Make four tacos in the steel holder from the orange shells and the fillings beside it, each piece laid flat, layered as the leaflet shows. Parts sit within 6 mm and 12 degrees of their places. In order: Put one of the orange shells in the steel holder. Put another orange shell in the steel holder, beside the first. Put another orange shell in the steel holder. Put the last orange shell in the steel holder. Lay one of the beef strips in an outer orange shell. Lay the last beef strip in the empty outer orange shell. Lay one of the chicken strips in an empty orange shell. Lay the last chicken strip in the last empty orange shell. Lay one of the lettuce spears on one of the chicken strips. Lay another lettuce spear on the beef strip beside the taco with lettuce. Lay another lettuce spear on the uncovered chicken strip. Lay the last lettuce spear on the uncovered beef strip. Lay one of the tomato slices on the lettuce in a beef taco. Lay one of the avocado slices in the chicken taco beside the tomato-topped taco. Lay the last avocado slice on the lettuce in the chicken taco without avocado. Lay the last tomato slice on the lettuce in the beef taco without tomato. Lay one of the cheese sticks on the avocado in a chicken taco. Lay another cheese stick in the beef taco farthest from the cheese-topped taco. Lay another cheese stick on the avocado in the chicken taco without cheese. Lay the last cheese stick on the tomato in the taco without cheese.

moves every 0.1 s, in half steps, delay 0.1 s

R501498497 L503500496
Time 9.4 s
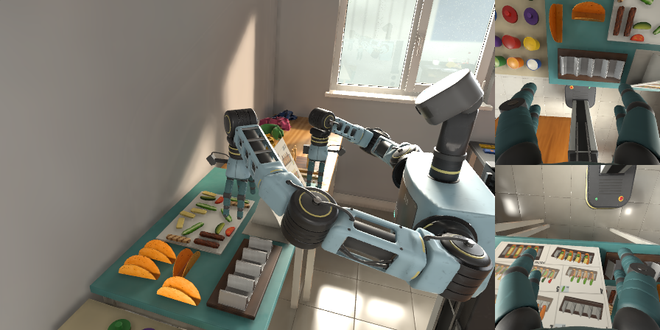C525 R563635518500600500473500404112t519434631i519566631m481566631r481434631e625612548 L495615444500600500527500596112t519566631i519434631m481434631r481566631e529587381

R501496497 L503496496
R503486496e497490499 L503486496e502488504
R504472498e498474501 L501470497e502472504
R504454498e497460499 L503454496e502456504
R503440496e493452499 L503440496e503446505
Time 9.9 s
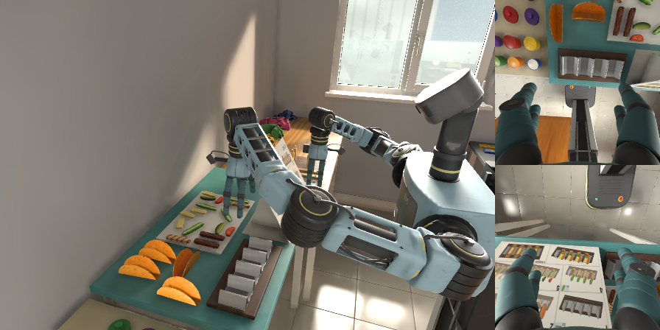C525 R563633518500600500473500404112t519434631i519566631m481566631r481434631e625609548 L495613444500600500527500596112t519566631i519434631m481434631r481566631e529584381

R503436496e493446499 L503436496e503442505
R501438497e493446499 L503438496e501442506
R501440497e496444500 L501442497e500444504
R501438497e497442499 L503440496e500442504
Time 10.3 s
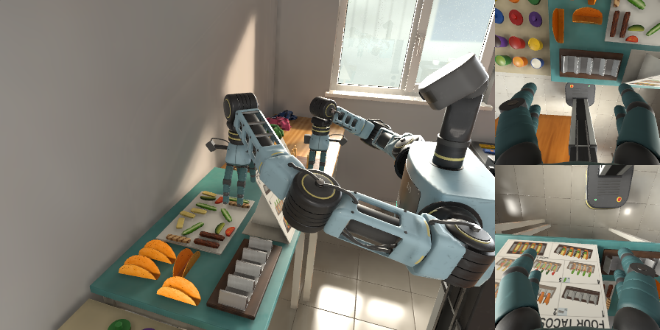C525 R563623518500600500473500404112t519434631i519566631m481566631r481434631e625601548 L495603444500600500527500596112t519566631i519434631m481434631r481566631e530575381

R503438496e497440499 L503440496e501440502
R503438496e497442499 L503438496e501440502
R503440496e497442499 L503440496e501440502
R501438497e497442499 L503438496e502440504
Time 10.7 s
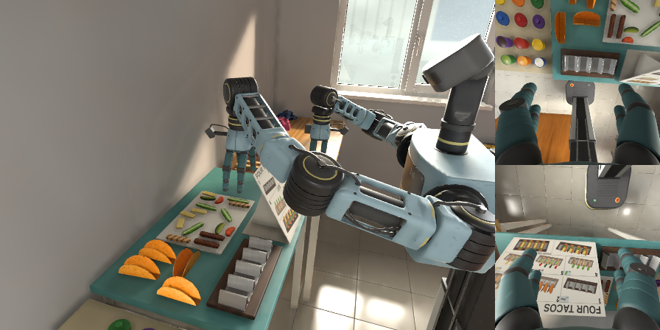C525 R563614518500600500473500404112t519434631i519566631m481566631r481434631e625591548 L495594444500600500527500596112t519566631i519434631m481434631r481566631e530566381

R501440497e497444499 L503442496e502442504
R502444499e497446499 L501444497e502444504
R504444498e497446499 L503444496e500446504
R503444496e497448499 L503444496e499446503
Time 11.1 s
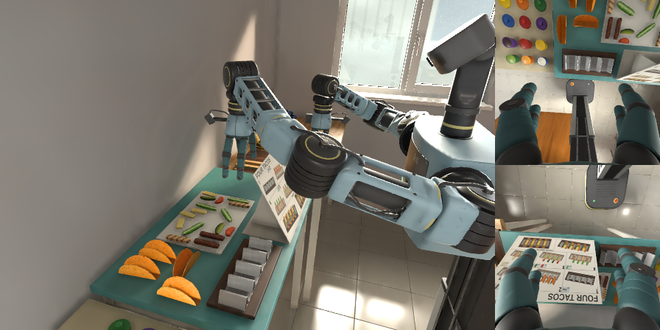C525 R563605518500600500473500404112t519434631i519566631m481566631r481434631e625583548 L495585444500600500527500596112t519566631i519434631m481434631r481566631e530557381

R503446496e499446498 L503446496e498446501
R503454496e502446499 L503454496e497448499
R503466496e503458501 L503466496e499462498
hold
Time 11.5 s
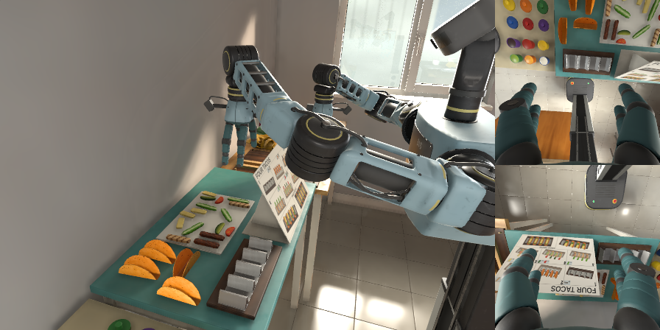C525 R563597518500600500473500404112t519434631i519566631m481566631r481434631e625574548 L495577444500600500527500596112t519566631i519434631m481434631r481566631e529549381

hold
L501496497
hold
hold
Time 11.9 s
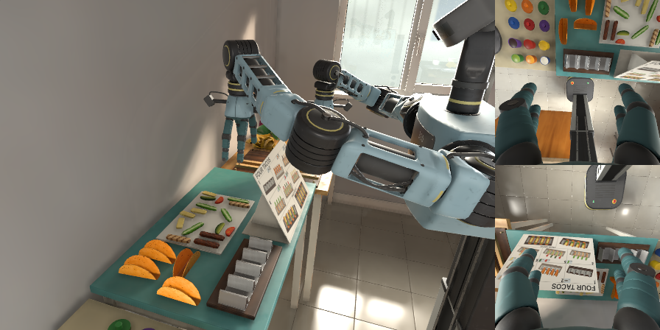C525 R563595518500600500473500404112t519434631i519566631m481566631r481434631e625573548 L495576444500600500527500596112t519566631i519434631m481434631r481566631e529548381

hold
E499501
E485513
E458538
E427567
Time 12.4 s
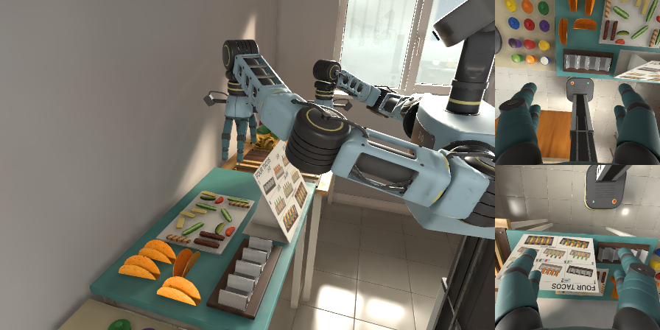C525 R563595518500600500473500404112t519434631i519566631m481566631r481434631e625573548 L495576444500600500527500596112t519566631i519434631m481434631r481566631e529548381

E407586
E408585
E431563
hold
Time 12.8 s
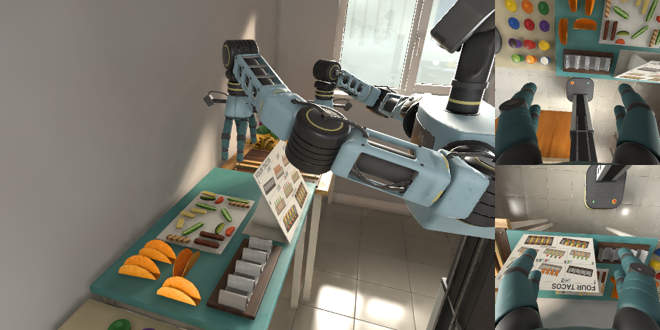C525 R563595518500600500473500404112t519434631i519566631m481566631r481434631e625573548 L495576444500600500527500596112t519566631i519434631m481434631r481566631e529548381

hold
hold
hold
hold
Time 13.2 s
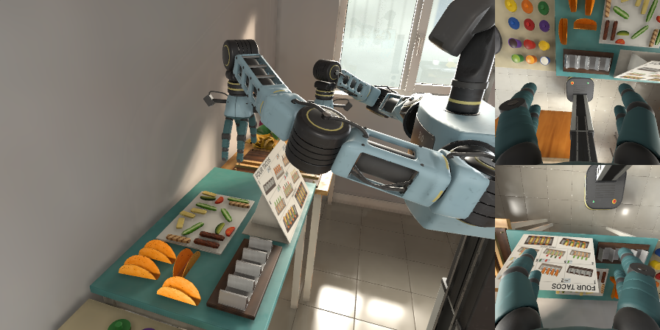C525 R563595518500600500473500404112t519434631i519566631m481566631r481434631e625573548 L495576444500600500527500596112t519566631i519434631m481434631r481566631e529548381

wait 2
B502497504
B507491512
B514483524
B522474535
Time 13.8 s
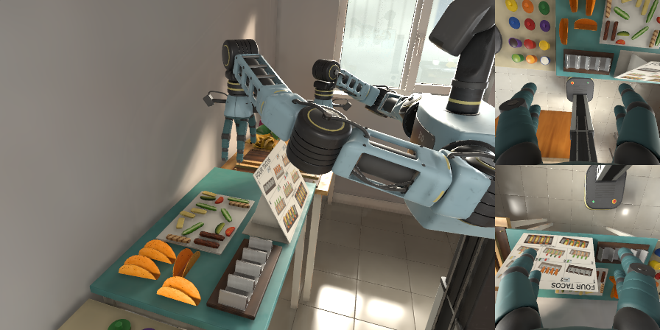C525 R561595518500600500475500403112t519434631i519566631m481566631r481434631e619573551 L494575443500600500525500597112t519566631i519434631m481434631r481566631e529548382

B529467545
B534460554
B539455562
B543451569
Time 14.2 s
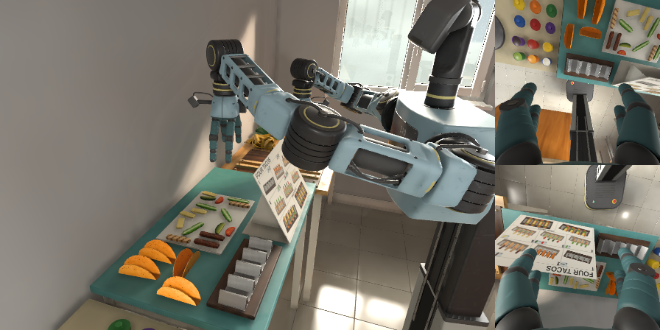C525 R539595526500600500488500401112t519434631i519566631m481566631r481434631e591573567 L483576443500600500512500599112t519566631i519434631m481434631r481566631e526548386

R503498497 B547449573
B548448575
B548447575
B547448574
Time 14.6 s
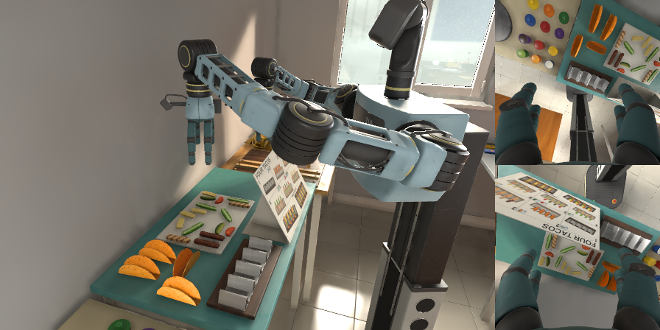C525 R505595530500600500509500400112t519434631i519566631m481566631r481434631e546573581 L468576437500600500491500600112t519566631i519434631m481434631r481566631e522548391

B545450571
B541454565
B536459557
B530465549
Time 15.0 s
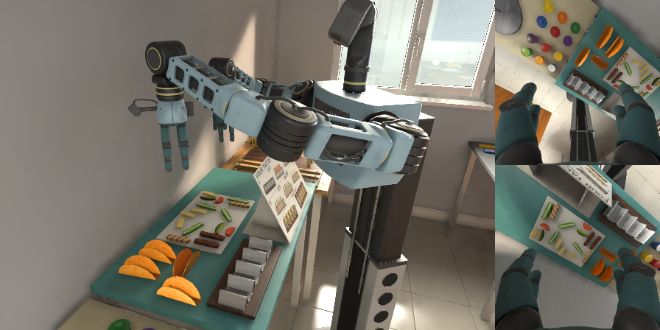C525 R472596528501600500528500404112t519434631i519566631m481566631r481434631e505573586 L454576429500600500472500596112t519566631i519434631m481434631r481566631e517548393

B524472539
B517479529
B510488517
hold
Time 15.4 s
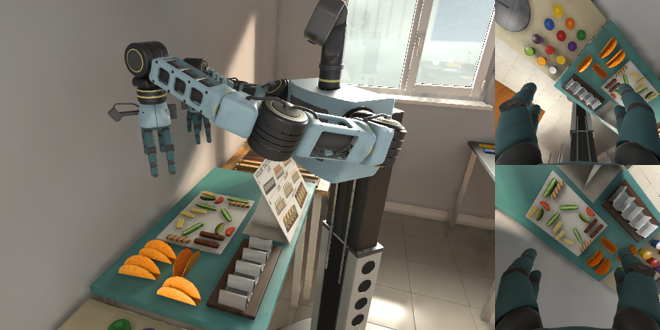C525 R456596524500600500538500408112t519434631i519566631m481566631r481434631e486573585 L448576424500600500462500592112t519566631i519434631m481434631r481566631e515548394

hold
hold
hold
hold
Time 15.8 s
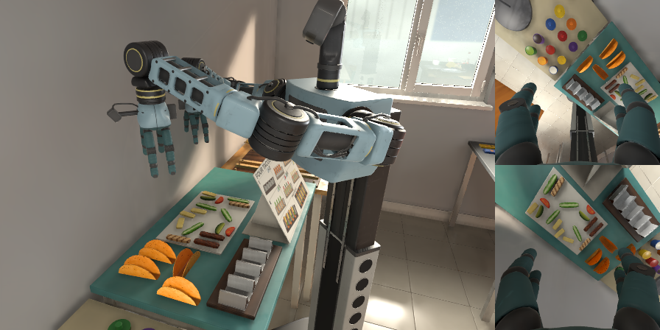C525 R457595523500600500539500408112t519434631i519566631m481566631r481434631e486573585 L449575423500600500462500592112t519566631i519434631m481434631r481566631e514548395

hold
hold
hold
hold
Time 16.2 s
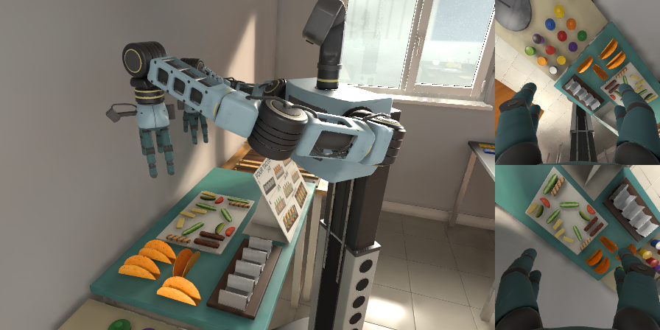C525 R455596523500600500539500408112t519434631i519566631m481566631r481434631e486573585 L448576424500600500462500592112t519566631i519434631m481434631r481566631e514548395

R500494485500494500500t500509500i500491500m500491500r500509500e486498489
R490492467500484500500t500512500i500488500m500488500r500512500e469494474
R474486435500468500500t500511500i500489500m500489500r500511500e442488446
R462478401500452500500t500511499i500490499m500490499r500510499e421480419
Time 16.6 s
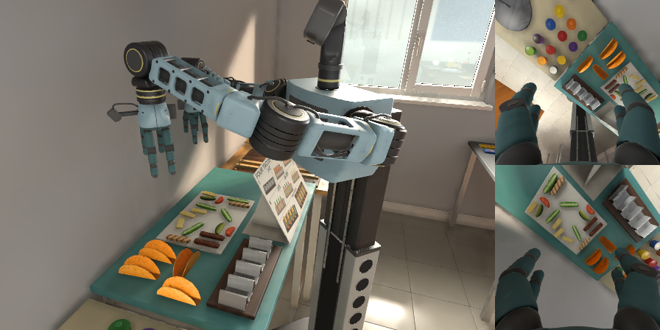C525 R455595521501600500543500409096t519444631i519557632m481557632r481443632e482572582 L448576424500600500462500592112t519566631i519434631m481434631r481566631e514548395

R451472371501438502500t500511500i500489500m500489500r500511500e406472388
R447468351499428502500t500511500i500489500m500489500r500511500e410460373
R444468341499422502500t500511500i500488500m500488500r500512500e421442367 Le499498504
R443474344499418502500t500505500i500491500m500491500r500509500e441424372
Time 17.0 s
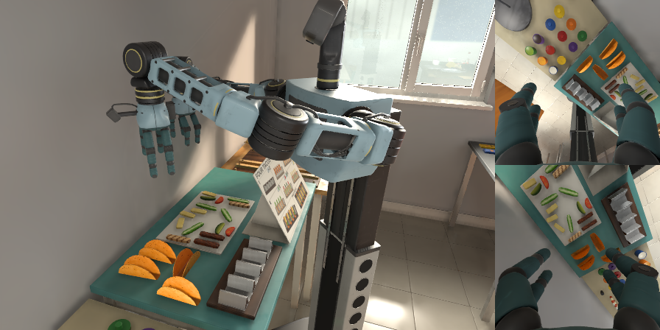C525 R447591502502600500569499428071t519457631i519544631m481544631r481455631e468567564 L448576423500600500462500592112t519566631i519434631m481434631r481566631e514547395

R446498362499416504500t500504500i500496500m500496500r500504500e460424387
R449522386497414505500t500503500i500496500m500496500r500504500e474440407
R454556418497412505500t500512499i500484498m500484498r500516498e484476434
R459588446495412506500t500504499i500493499m500493499r500507499e490508459
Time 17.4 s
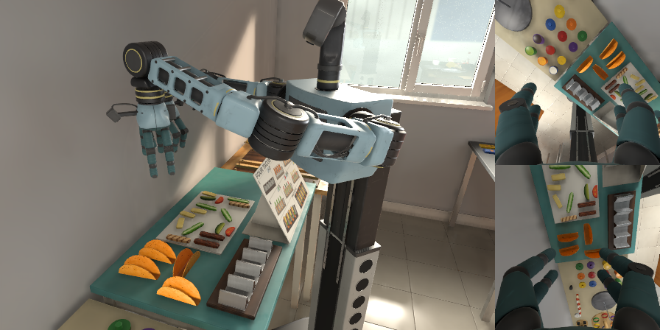C525 R438591481502600501594499465057t519464631i519537631m481537631r481463631e463557548 L448576423500600500462500592112t519566631i519434631m481434631r481566631e514547395

R467620472497410503500t500497500i500503500m500502500r500498500
R473642493497410503500
R477656507497410503500
R479664515497410503500m500503500r500497500
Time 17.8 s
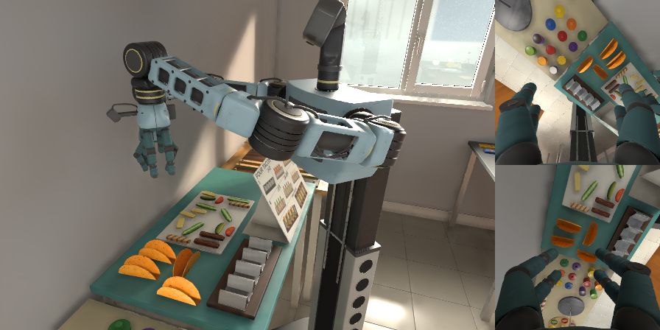C525 R432609476501600501599499512056t519464631i519536631m481535631r481465631e462563546 L448576423500600500462500592112t519566631i519434631m481434631r481566631e514547395

R482668518498410501500i500501500
R482668518498410501500
R482668518498410501500
R482666518499412502500
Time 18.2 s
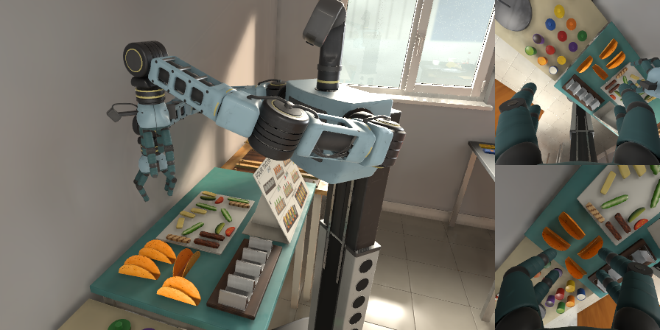C525 R429635478501600500582499557058t519463631i519537631m481537631r481463631e463573546 L448576423500600500462500592112t519566631i519434631m481434631r481566631e514547395

R484658517499416502500
R486646517499422502500
R489616514499438502500
R495584510499454502500
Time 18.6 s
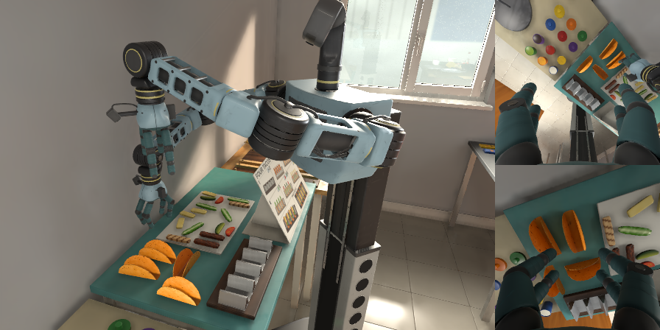C525 R425659481501600500550499586058t519463631i519537631m481537631r481463631e464582543 L448576423500600500462500592112t519566631i519434631m481434631r481566631e514547395

R498550507
R501526504499486502500
hold
hold
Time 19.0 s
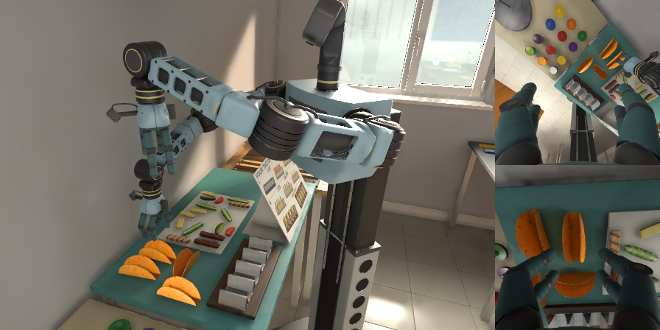C525 R425667482500600500536500593058t519463631i519537631m481537631r481463631e464585542 L448576423500600500462500592112t519566631i519434631m481434631r481566631e514547395

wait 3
R504498499
R506496500
hold
hold
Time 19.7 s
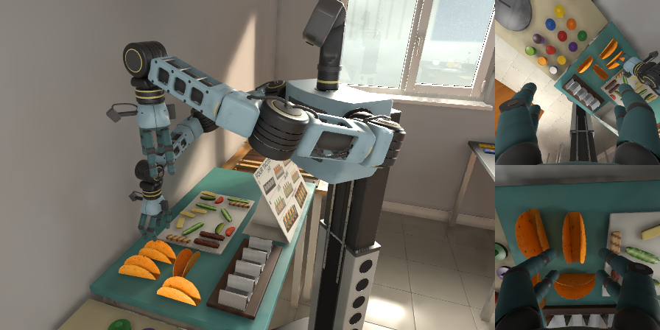C525 R425667482500600500536500593058t519463631i519537631m481537631r481463631e464585542 L448576423500600500462500592112t519566631i519434631m481434631r481566631e514547395

R504498499
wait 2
R499512496500498500500t500498500i500501500m500502500r500498500
R494528495500496500500
R492552494t500499500
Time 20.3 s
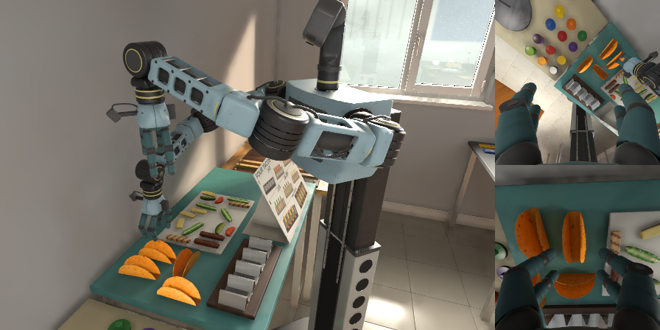C525 R425668482500600500535500594059t519462631i519537631m481537631r481463631e464586541 L448576423500600500462500592112t519566631i519434631m481434631r481566631e514547395

R492568494500496500500i500501500
R494568495
R499558498
R500536500
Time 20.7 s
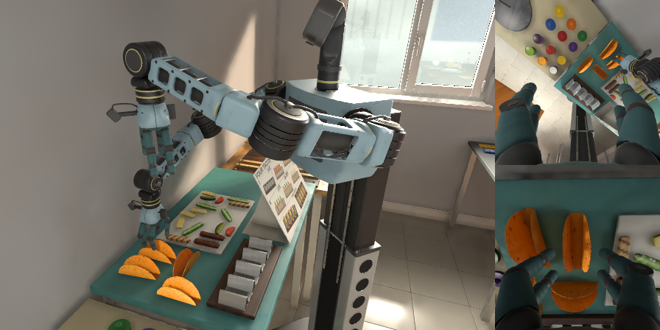C525 R423678481501600500534500594060t519462631i519538631m481538631r481462631e466591536 L448576423500600500462500592112t519566631i519434631m481434631r481566631e514547395

R502518501
hold
hold
hold
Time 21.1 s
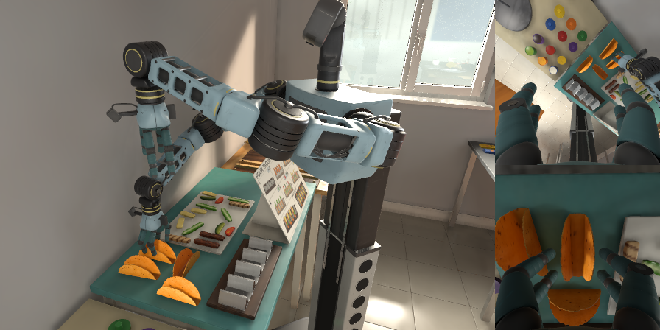C525 R423681481500600500533500594060t519462631i519538631m481538631r481462631e466592535 L448576423500600500462500592112t519566631i519434631m481434631r481566631e514547395

Rt500505500i500495500m500495500r500505500
hold
Rt500505500i500495500m500495500r500505500
Rt500505500i500495500m500495500r500505500
Rt500505500i500495500m500495500r500505500
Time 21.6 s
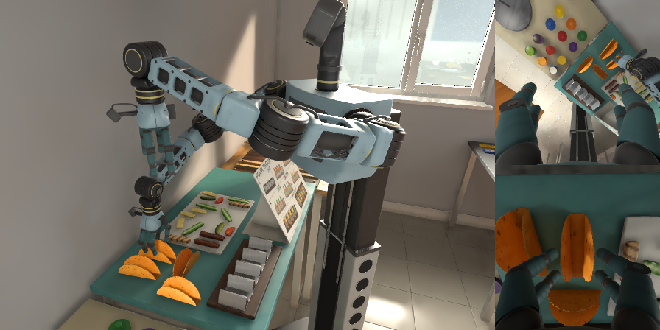C525 R423681481500600500534500594050t519467631i519533631m481534631r481466631e466592535 L448576423500600500462500592112t519566631i519434631m481434631r481566631e514547395

Rt500505500i500495500m500495500r500505500
Rt500505500i500495500m500495500r500505500
Rt500501500i500499500m500499500r500501500
Rt500503499i500494499m500494499r500505499
Rt500505499i500491498m500491498r500508498
R504496499m500492498
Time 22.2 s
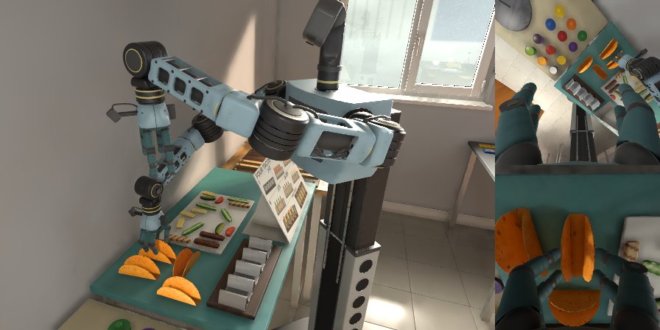C525 R423681481500600500534500594042t519471631i519530631m481529631r481471631e466592535 L448576423500600500462500592112t519566631i519434631m481434631r481566631e514547395

R504482499
R502462499r500507499
R502426499m500493499
R506396498
R531384491
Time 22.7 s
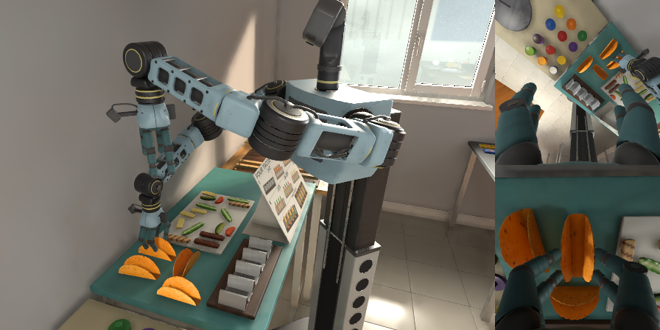C525 R423675481500600500534500594042t519471631i519529631m481529631r481471631e465588538 L448576423500600500462500592112t519566631i519434631m481434631r481566631e514547395

R561392480
R597424467
R623458457
R641484449
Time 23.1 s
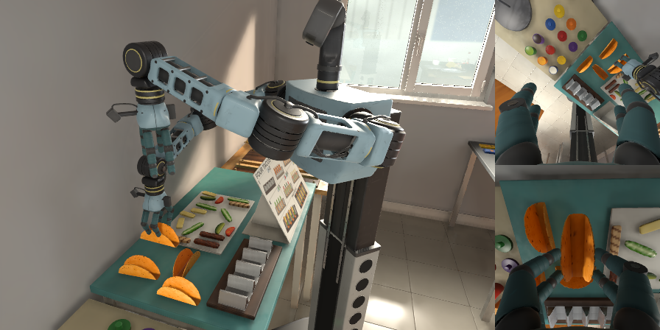C525 R432660477499600499534501594042t519471631i519529631m481529631r481471631e464582545 L448576424500600500462500592112t519566631i519434631m481434631r481566631e514547395

R648496445
R650500444
R650500444
R650502444
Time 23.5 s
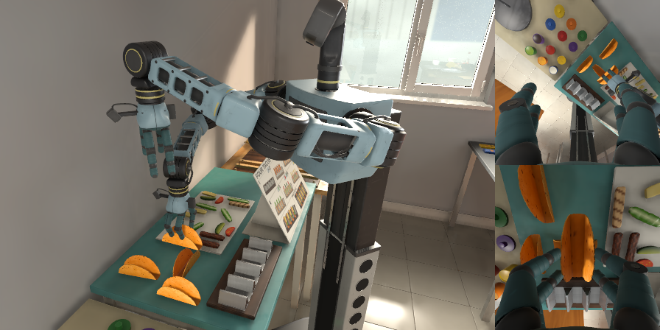C525 R453659469499600500534501594042t519471631i519529631m481529631r481471631e464584542 L448576423500600500462500592112t519566631i519434631m481434631r481566631e514547395

R653502446
R653500446499502498500
R651500446
R647500448
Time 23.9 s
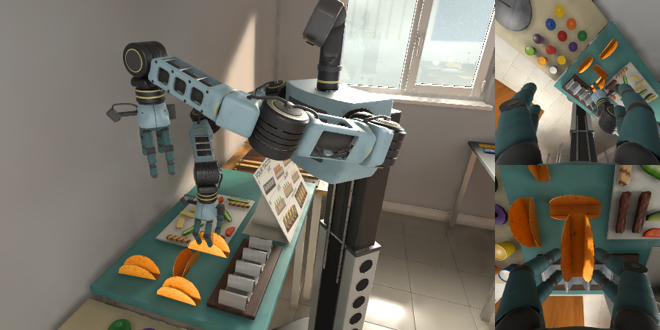C525 R477659461499600500534500594042t519471631i519529631m481529631r481471631e465588533 L448576423500600500462500592112t519566631i519434631m481434631r481566631e514547395

R638500450
R613500460
R585498470
R551500483
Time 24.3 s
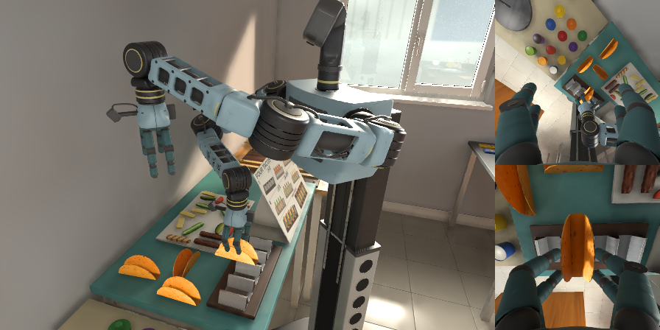C525 R497659453500600500535500594042t519471631i519529631m481529631r481471631e467592522 L448576423500600500462500592112t519566631i519434631m481434631r481566631e514547395

hold
hold
hold
hold
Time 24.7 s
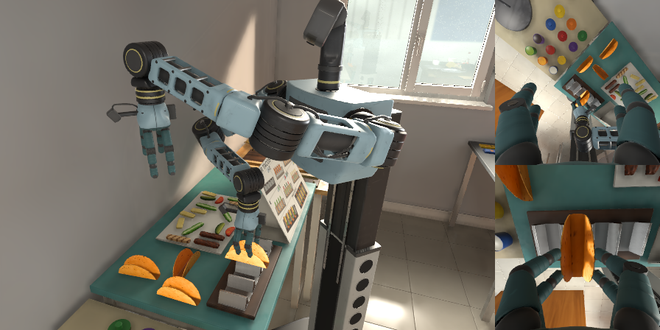C525 R501659452500600500535500594042t519471631i519529631m481529631r481471631e468593520 L448576423500600500462500592112t519566631i519434631m481434631r481566631e514547395

hold
hold
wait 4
R499512502
R497528505500498500500
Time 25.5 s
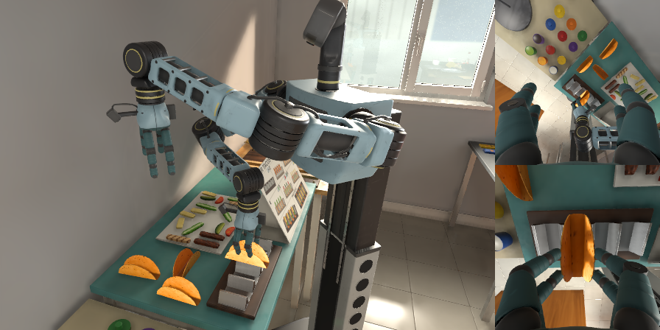C525 R501659452500600499534500594042t519471631i519529631m481529631r481471631e468593520 L448576423500600500462500592112t519566631i519434631m481434631r481566631e514547395

R497552505
R497568505500496500500
R499574504
R501570504
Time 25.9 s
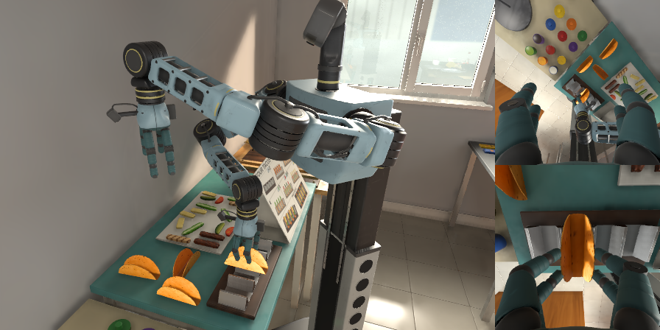C525 R500669452500600500533500594042t519471631i519529631m481529631r481471631e470597520 L448576423500600500462500592112t519566631i519434631m481434631r481566631e514547395

R501558504
R501546502
R502528501
R502514501
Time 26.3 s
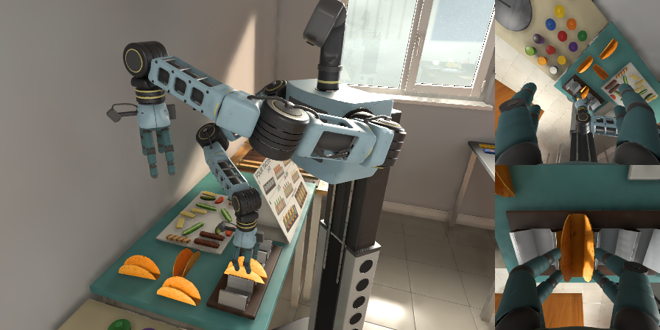C525 R500677452501600500533500594042t519471631i519529631m481529631r481471631e472600520 L448576423500600500462500592112t519566631i519434631m481434631r481566631e514547395

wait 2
Rt500504499i500494499m500495499r500505499
Rt500501500i500498500m500498500r500502500
Rt500499500i500501500m500501500r500499500
Rt500497500i500503500m500503500r500497500
Rt500495500i500505500m500505500r500495500
hold
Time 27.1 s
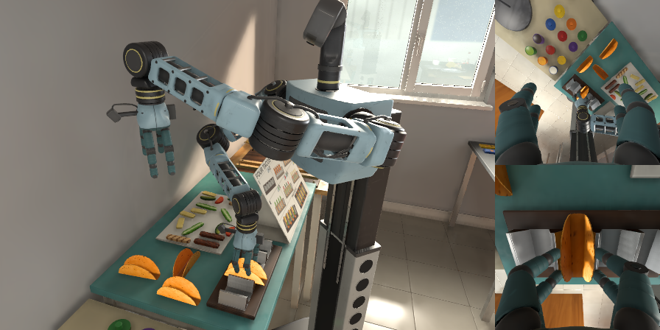C525 R500678453500600500533500594046t519469631i519531631m481531631r481469631e472600520 L448576423500600500462500592112t519566631i519434631m481434631r481566631e514547395

hold
hold
R502496501
R502486499
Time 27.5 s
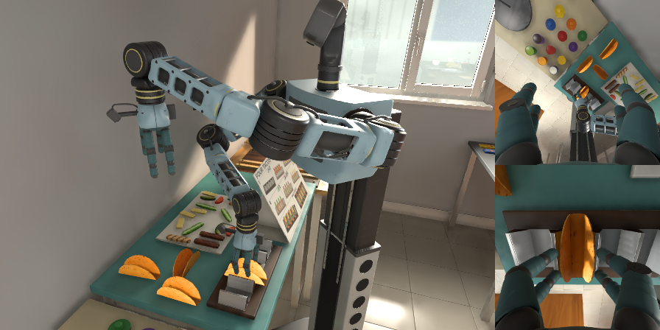C525 R500678453500600500533500594053t519465631i519535631m481535631r481465631e472600520 L448576423500600500462500592112t519566631i519434631m481434631r481566631e514547395

R500468500
R486442496
R466424491
R430434481500502500500
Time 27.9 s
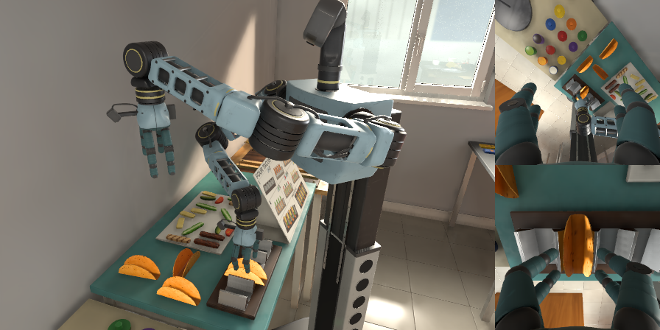C525 R499671452500600499533500594053t519465631i519535631m481535631r481465631e470597521 L448576423500600500462500592112t519566631i519434631m481434631r481566631e514547395

R398458472
R373482465
R363494462500502500500
R359498461
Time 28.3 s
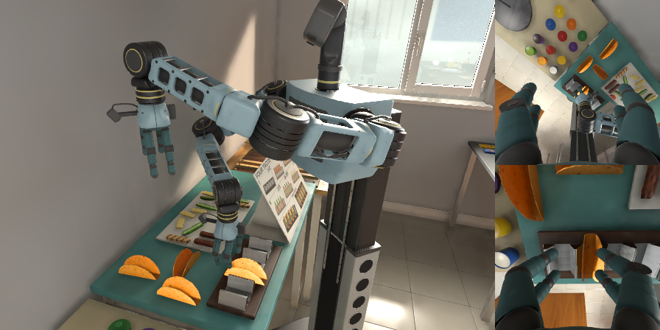C525 R481666447501600500534500594053t519465631i519535631m481535631r481465631e468593520 L448576423500600500462500592112t519566631i519434631m481434631r481566631e514547395

R359500461
R363500462499502502500
R373500465
R396500473
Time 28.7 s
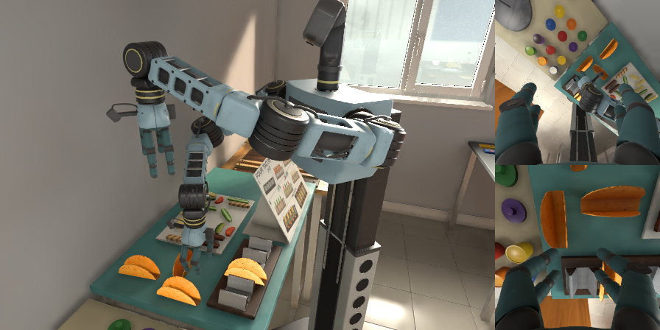C525 R460666441501600500534499594053t519465631i519535631m481535631r481465631e468591514 L448576423500600500462500592112t519566631i519434631m481434631r481566631e514547395

R423500481499502502500
R455500490
hold
hold
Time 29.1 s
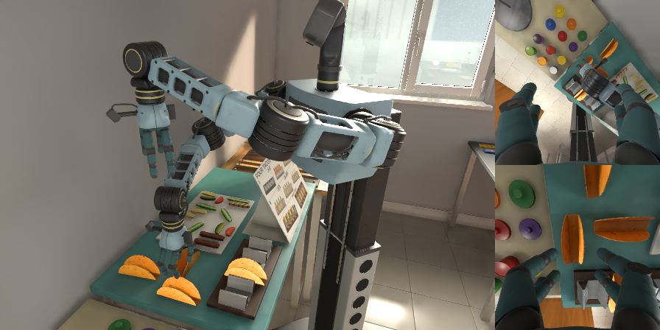C525 R450666438501600500535500594053t519465631i519535631m481535631r481465631e470590509 L448576423500600500462500592112t519566631i519434631m481434631r481566631e514547395

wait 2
L502500501
R502502499t500496500i500504500m500504500r500496500
R501514498
R500530494i500503500
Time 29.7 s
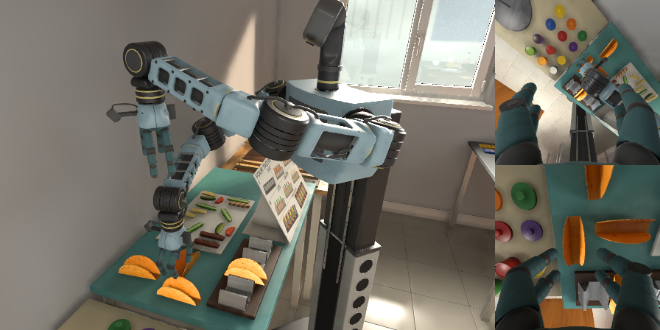C525 R449666438500600500535500594057t519463631i519536631m481536631r481464631e470590509 L448576423500600500462500592112t519566631i519434631m481434631r481566631e514547395

R500554492500498500500
R500570492
R501568496
R504558499
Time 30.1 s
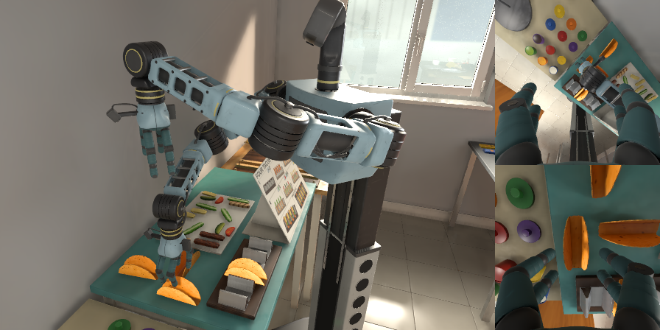C525 R449675437501600500534500594060t519462631i519538631m481538631r481462631e474594504 L448576423500600500462500592112t519566631i519434631m481434631r481566631e514547395

R502536501
hold
hold
hold
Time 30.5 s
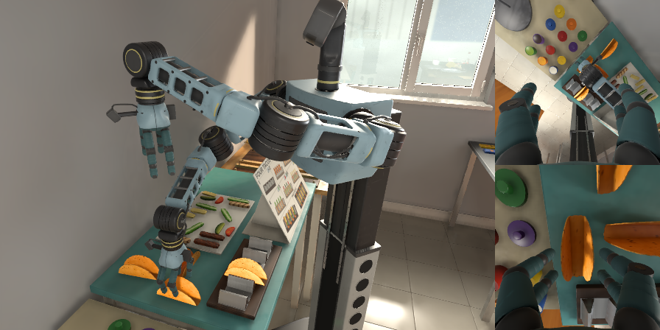C525 R449681436501600500534500594060t519462631i519538631m481538631r481462631e476596502 L448576423500600500462500592112t519566631i519434631m481434631r481566631e514547395

hold
Rt500505500i500495500m500495500r500505500
hold
Rt500505500i500495500m500495500r500505500
Rt500505500i500495500m500495500r500505500
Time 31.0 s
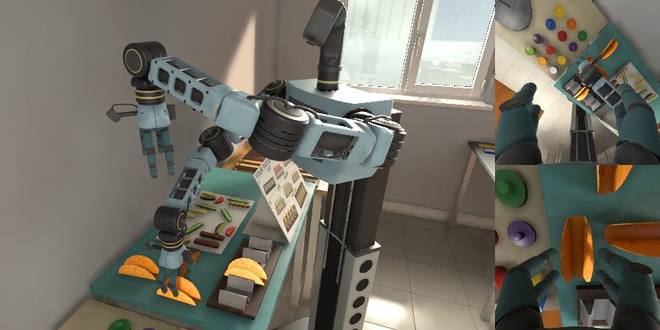C525 R449681436501600500534500594053t519466631i519535631m481535631r481465631e476596502 L448576423500600500462500592112t519566631i519434631m481434631r481566631e514547395

Rt500505500i500495500m500495500r500505500
Rt500505500i500495500m500495500r500505500
Rt500502500i500495500m500495500r500505500
Ri500498500m500498500r500502500
